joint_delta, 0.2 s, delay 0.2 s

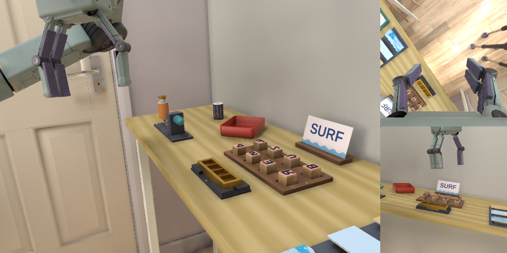R joints 4 108 59 110 65 101 16, 390 -388 250, -5 -19 -98, -66 75 -11, 93. Torso joints 618. Camera 247 -811 303, 57 77 -28, 79 -61 -7

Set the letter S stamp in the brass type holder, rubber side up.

R393463554500577434320450
